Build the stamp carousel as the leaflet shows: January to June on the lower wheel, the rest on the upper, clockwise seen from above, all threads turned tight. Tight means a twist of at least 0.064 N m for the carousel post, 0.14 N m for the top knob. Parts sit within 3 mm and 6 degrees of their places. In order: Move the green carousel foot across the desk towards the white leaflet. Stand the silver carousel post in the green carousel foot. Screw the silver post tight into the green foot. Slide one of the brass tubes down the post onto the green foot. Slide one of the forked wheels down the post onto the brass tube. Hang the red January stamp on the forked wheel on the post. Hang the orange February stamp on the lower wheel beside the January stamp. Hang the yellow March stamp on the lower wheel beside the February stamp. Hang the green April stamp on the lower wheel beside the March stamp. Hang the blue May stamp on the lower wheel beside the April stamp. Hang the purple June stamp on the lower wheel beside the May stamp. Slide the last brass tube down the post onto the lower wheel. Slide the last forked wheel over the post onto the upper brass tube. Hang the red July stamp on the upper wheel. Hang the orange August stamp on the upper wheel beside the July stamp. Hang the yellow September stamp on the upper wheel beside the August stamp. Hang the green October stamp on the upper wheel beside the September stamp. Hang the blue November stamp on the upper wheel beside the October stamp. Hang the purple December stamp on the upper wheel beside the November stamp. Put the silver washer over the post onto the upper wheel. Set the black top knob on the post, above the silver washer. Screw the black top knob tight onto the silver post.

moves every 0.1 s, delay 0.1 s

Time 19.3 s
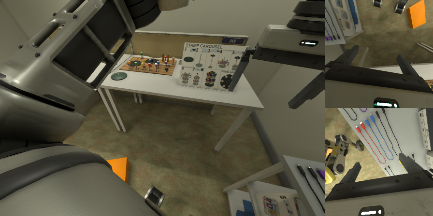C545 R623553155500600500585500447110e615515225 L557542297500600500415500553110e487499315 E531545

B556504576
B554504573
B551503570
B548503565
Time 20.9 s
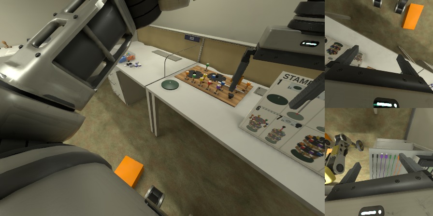C545 R622553155500600500585500447110e615514225 L557542297500600500415500553110e488499315 E531545

hold
R500500500
hold
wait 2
B502500501
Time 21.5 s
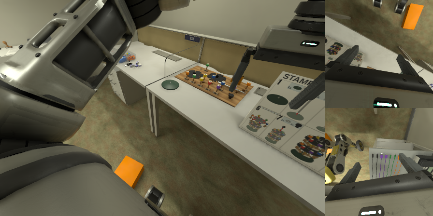C545 R622553155500600500585500447110e615514225 L557542297500600500415500553110e488499315 E531545

B510500504
B521500510
B533500515
B544501520
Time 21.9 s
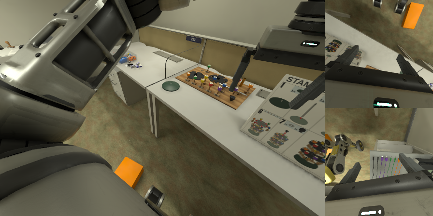C544 R622553155500600500585500447110e614514223 L557542297500600500415500553110e488499314 E531545

B553501524
R501500502 B559502527
B563502529
B565502530
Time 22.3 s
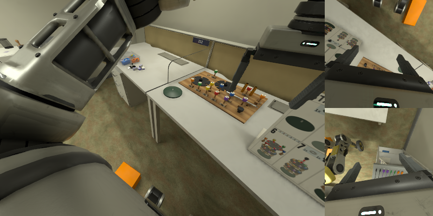C544 R622553155500600500585500447110e613514221 L557542297500600500415500553110e487499312 E531545

B565502530
B563501529
L499500500 B558501526
B551501523
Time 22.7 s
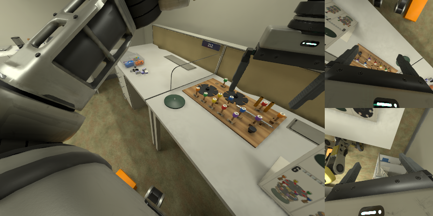C545 R622553155500600500585500447110e615514225 L557542297500600500415500553110e488499315 E531545

B542501519
B531501515
R499500498 L500499499 B520500510
B509500504
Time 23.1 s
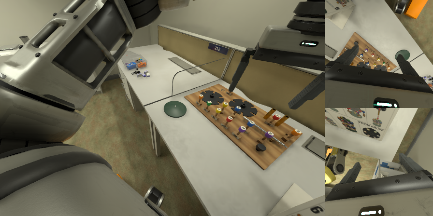C545 R622553155500600500585500447110e614514223 L557543297500600500415500553110e487499314 E531545

B502500495
B501500483
B503500469
R500500500 L502501500 B505500457
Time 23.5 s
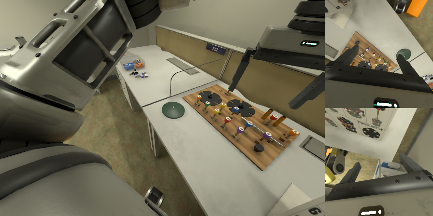C544 R622553155500600500585500447110e615514226 L557542297500600500415500553110e487499315 E532545

R500500499 B506500446
L500500499 B507499438
L500500499 B508499431
B509500426
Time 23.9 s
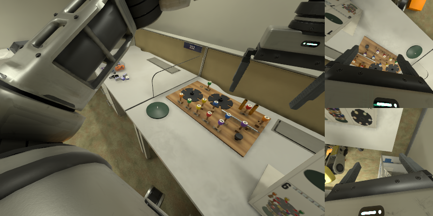C545 R622553155500600500585500447110e615514227 L557542297500600500415500553110e485499315 E531545

R499500499 B509500424
R499500499 B508500425
B508499427
B507499432
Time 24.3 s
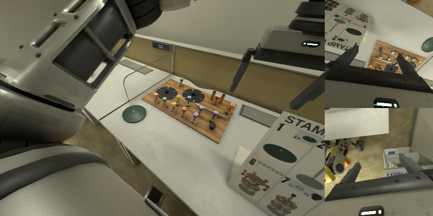C544 R622553154500600500585500447110e615514224 L557542297500600500415500553110e488499315 E531545

B507499440
R500500501 B506500450
B504500461
B502500473
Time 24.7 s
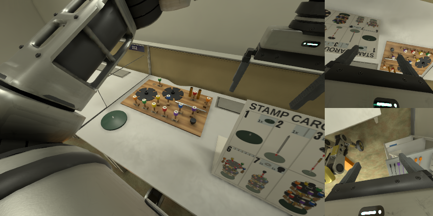C544 R622553155500600500585500447110e615514226 L557542297500600500415500553110e487499315 E531545

R500500500 B501500486
R501500501 L499500501
hold
R500499501
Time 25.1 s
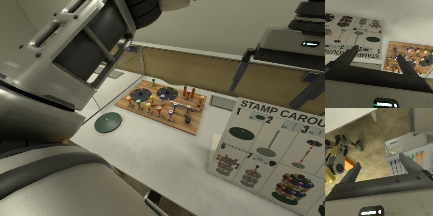C545 R622553155500600500585500447110e615514225 L557542297500600500415500553110e488499315 E531545

hold
R500500500
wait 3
L501500501500500499500
L503500504501499498500
L506501509503498495500
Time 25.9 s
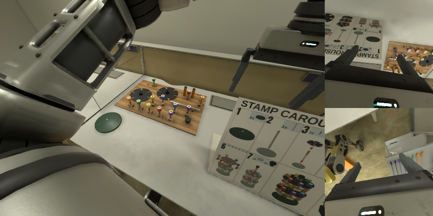C545 R622553155500600500585500447110e615514225 L557542297501600500415501553110e488499315 E531545

L510501513505498493500
L513500517506497490500
L515498521507497487500
L517496526508497485500
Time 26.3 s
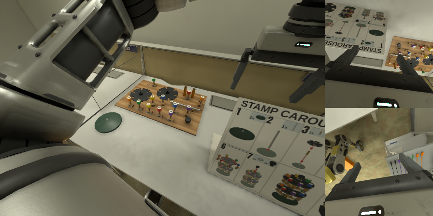C544 R622553155500600500585500447110e615514225 L561543303511599506414506550110e486499317 E531545

L520494530509497483500
L522490532511498481500
L522485534513499479500
L522480535514500477500
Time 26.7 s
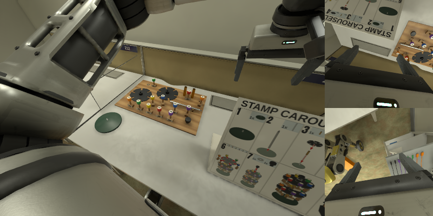C545 R622553155500600500585500447110e615514225 L570540315534592520415521549110e481500320 E531545

L521475534514502476500
L519470532516504475500e480501507
L517465527517506475500e478501507
L513461521518509475500e477502507
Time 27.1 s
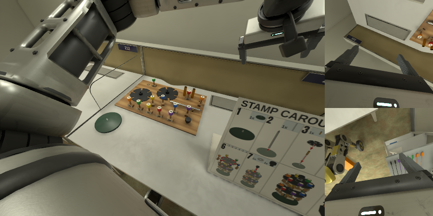C545 R622553155500600500585500447110e615514225 L579529330564568536427538557110e473501323 E531545

L509459514519512476500e476505508
L504459505521515477500e475506507
L499461495522518479500e474506506
L493465485522520482500e473507505
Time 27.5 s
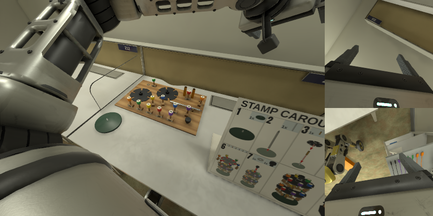C545 R622553155500600500585500447110e615514225 L583512336588529536454541579110e463503326 E531545

L488473477523522485500e473508505
L483483469524524489500e473509504
L478494463524525493500e473510503
L473506459524526496500
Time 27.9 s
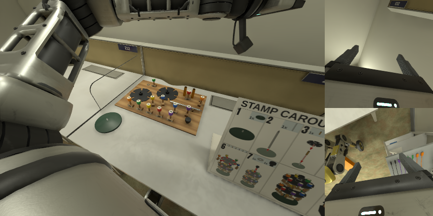C544 R622553155500600500585500447110e615514225 L578500326600500510491516598110e452506328 E531545

L468519458524526500500e472509500
L463531460525526505500e473508498
L460542465525525509500e474508497
L456551471524523512500e475511497
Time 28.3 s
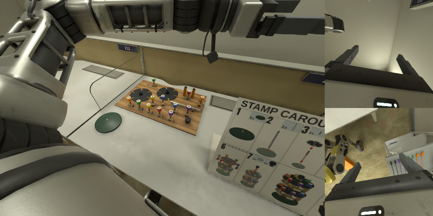C544 R622553155500600500585500447110e615514225 L564508309596503471529481594110e440510328 E531545

L453557478524521515500e475510496
L450561486523518518500e476508494
L448562494523516520500e476507493
L447560502522513522500e478507493
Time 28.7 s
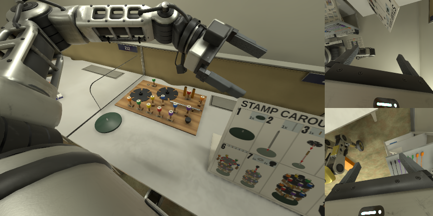C544 R622553155500600500585500447110e615514225 L544532299579536450561461569110e428514326 E531545

L446557509521511522500e481508493
L446553515521509522500e482509493
L447547519520506522500e483509493
L449539522518504522500e485506493
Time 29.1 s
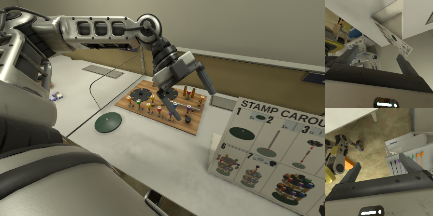C545 R622553155500600500585500447110e615514225 L520556302554572456583465544110e419518323 E531545

L451533523517502521500e486505493
L454527522516501519500e488505493
L458521521514500517500e488504493
L462515520512499515500e491506494
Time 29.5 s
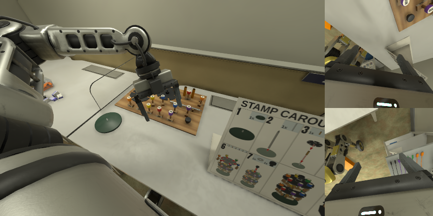C544 R622553155500600500585500447110e615514225 L499572312527593476592482534110e412521320 E531545

L467511518511498513500e492503494
L472508515510498512500e494503496
L478505512508499510500
L483504509506499507500
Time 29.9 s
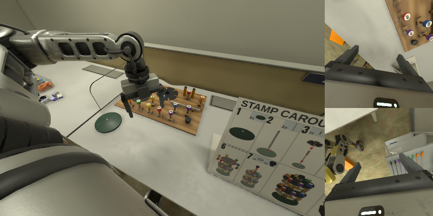C545 R622553155500600500585500447110e615514225 L484577320508599493594495535110e408523317 E531545

L488502507504499505500
L493501504502499503500
hold
hold
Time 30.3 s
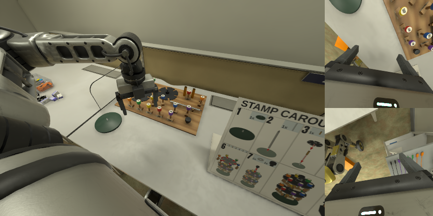C545 R622553155500600500585500447110e615514225 L479578323500600500593500536110e407524316 E531545

hold
L495502502
L487505504
L475511508
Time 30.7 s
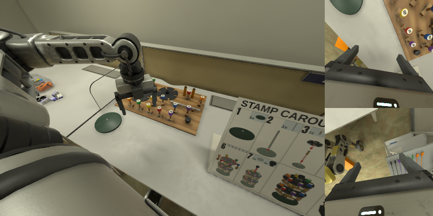C545 R622553155500600500585500447110e615514225 L477579324500600500593500536110e406524316 E531545

L465515512
L458518515
L454519516501500500487
L453520516
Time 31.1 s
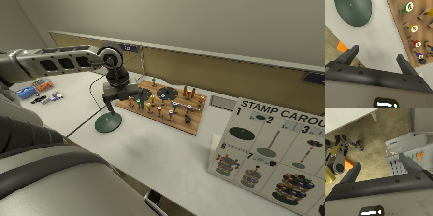C545 R622553155500600500585500447110e615514225 L461585329500600499593500536105e395531306 E531545

L453520516501500500460
L453520516500500500460e485511470
L454520516500500500460e488511473
L457518515500500500469e492510479
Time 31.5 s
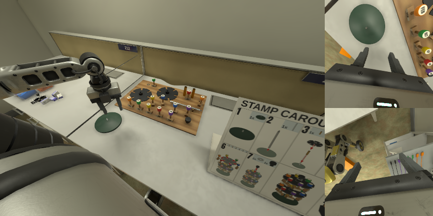C545 R622553155500600500585500447110e615514225 L441594336501600500593499536055e386536291 E531545

L462515513e494505484
L474511509501500501500
L485506505
L493503502
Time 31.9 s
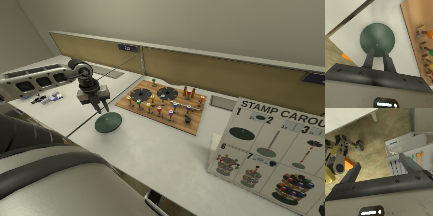C545 R622553155500600500585500447110e615514225 L427600341500600500593500536026e383539284 E531545

hold
L500500500
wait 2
L500503500
L500508500
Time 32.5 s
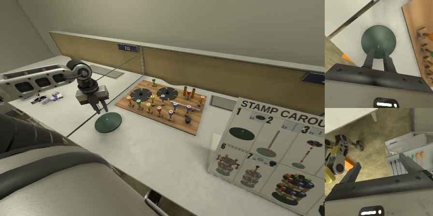C545 R622553155500600500585500447110e615514225 L426601341500600500593500536026e383539283 E531545

L500514501
L500520501
L499523501
L499524500
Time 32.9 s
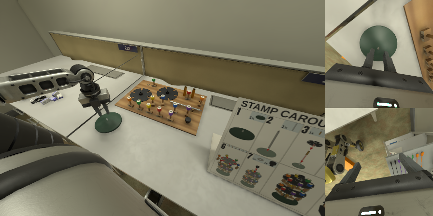C545 R622553155500600500585500447110e615514225 L426606342500600500593500536026e383539285 E531545

L500519500
L500513501
L500507501
hold
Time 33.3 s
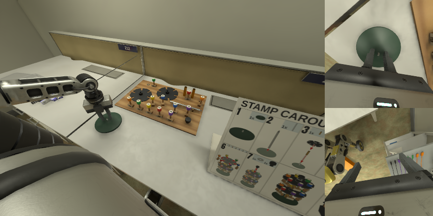C545 R622553155500600500585500447110e615514225 L425615342500600500593500536026e384537287 E531545

hold
L500500500500500500483
hold
hold
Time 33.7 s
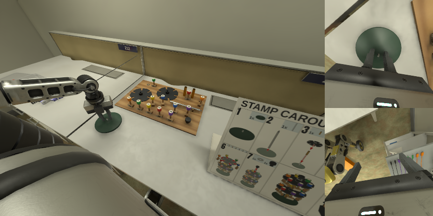C545 R622553155500600500585500447110e615514225 L426615342500600500593500536018e384537287 E531545

hold
L500499500500500500492
hold
hold
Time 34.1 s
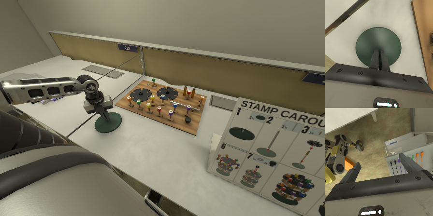C545 R622553155500600500585500447110e615514225 L426615342500600500593500536005e384537287 E531545

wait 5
L499490500
L500481499e498505493
L507475498
L515472495
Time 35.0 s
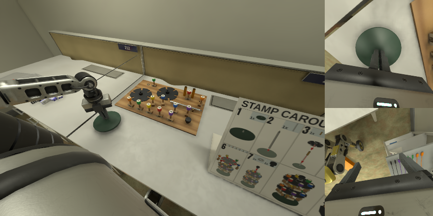C545 R622553155500600500585500447110e615514225 L426612341500600500593500536005e384538285 E531545

L527480489
L537491484
L545497480
L548496479
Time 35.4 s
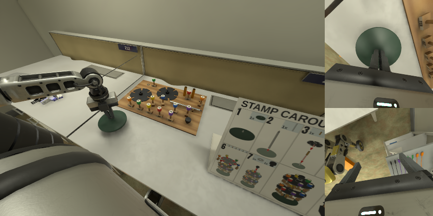C545 R622553155500600500585500447110e615514225 L438607336500600501593500536005e385538288 E531545

L550496478
L550496478
L549496478
L549496478
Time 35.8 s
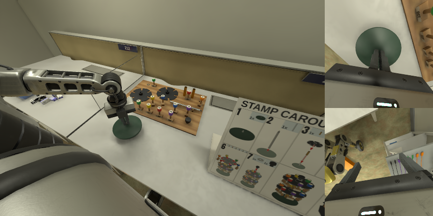C545 R622553155500600500585500447110e615514225 L459607327500600501593500536005e392534301 E531545

L549496478e540488540
L549496478e546486540
Re500501500 L549496479e552489537
L549496478e554492532
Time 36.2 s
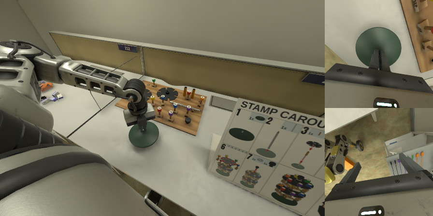C545 R622554155500600500585500447110e615515225 L480607317500600501593500536005e409530319 E531545

L546496480e553494525
L540497482e548497518
L529502487e536501511
L518508492e523506506
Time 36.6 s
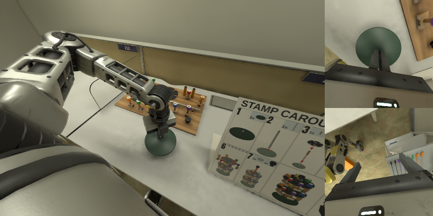C545 R622553155500600500585500447110e615514225 L499607308500600501593500536005e433528330 E531545

L507511497e510505503
L501509500
L499503501
L500498500
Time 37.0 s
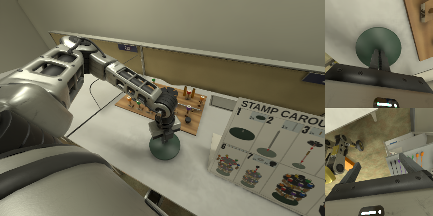C545 R622553155500600500585500447110e615514225 L502613307500600501593500536005e440530332 E531545

hold
hold
L500497500
L500498500
L500500500
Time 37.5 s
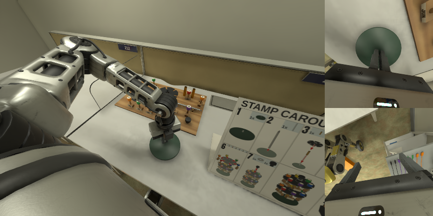C545 R622553155500600500585500447110e615514225 L502613307500600501593500536005e440531332 E531545

L500501499
L500500499
L500498500
hold
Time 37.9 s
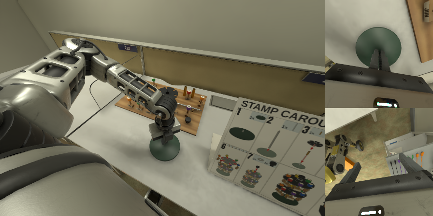C545 R622553155500600500585500447110e615514225 L502615307500600501593500536005e440532332 E531545

L500500500500500500521
hold
hold
hold
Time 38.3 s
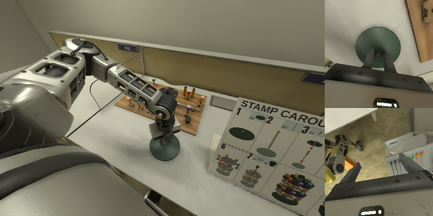C544 R622553155500600500585500447110e615514225 L502615308500600501593500536026e440532332 E531545

hold
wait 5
L500501500
hold
hold
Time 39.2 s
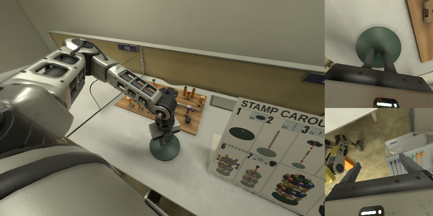C545 R622553155500600500585500447110e615514225 L502615308500600501593500536026e440532332 E531545

hold
L500493500
L500486500500501500500
L501482502499504500500
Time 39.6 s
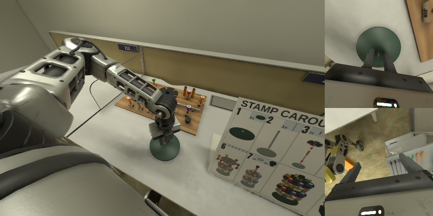C545 R622553155500600500585500447110e615514225 L502613308500600501593500536026e440532332 E531545

L502482504499507500500
L505487508499512499500
L508494511498516499500
L511496514498517500500
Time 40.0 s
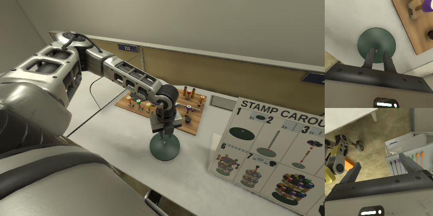C544 R622553155500600500585500447110e615514225 L503607310501600499598499522026e438528332 E531545

L512496515498518500503
L511496516498519500500e509495501
L511496516498519500505
L511496516499519500500
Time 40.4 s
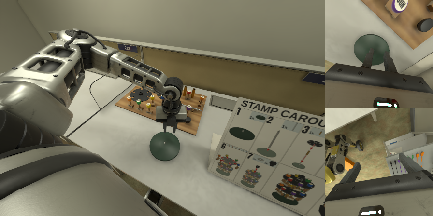C545 R622553155500600500585500447110e615514225 L508605317500600496600500495034e441527332 E531545

L511496516499519500500
L511496516498519500500
L511496516498519500500
L511496516498519500500
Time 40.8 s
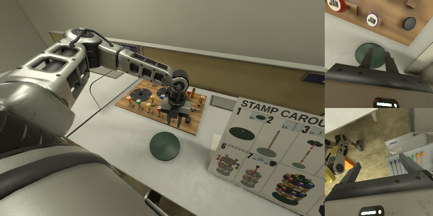C545 R622553155500600500585500447110e615514225 L513603324498600493594500467034e445526333 E531545

L511496516498519501500
L511496516499519501500
L511495516499519501500
L510495516499518501500
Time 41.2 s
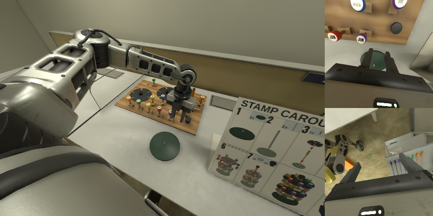C545 R622553155500600500585500447110e615514225 L518602330495599492581500442034e451527333 E531545

L511496516499518501500
L511496516499519501500
L511496516499519502500
L511496516499519502500
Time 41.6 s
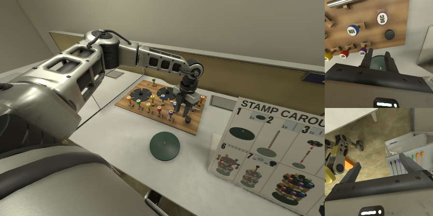C545 R622553155500600500585500447110e615514225 L523600337490599492562499421034e458527333 E531545

L511496516499519501500
L511496516500519501500
L511496517500519502500
L511496517500519502500
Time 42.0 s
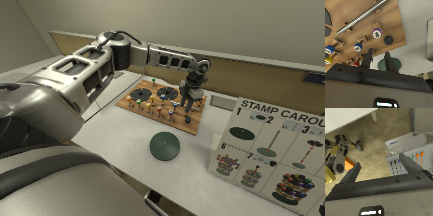C545 R622553155500600500585500447110e615514225 L528598345485599494534500406034e468528332 E531545

L511496516500519502500
L511496516500518502500
L511496517500518502500
L511496517500519502500
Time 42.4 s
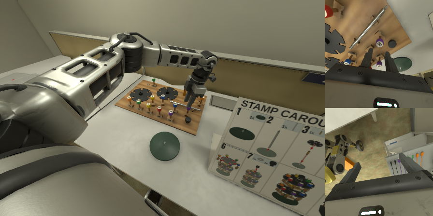C545 R622553155500600500585500447110e615514225 L532596351481598498510500401034e475528330 E531545

L511496516500519502500
L510496516501519502500
L510497516501519501500
L508501514501519501500
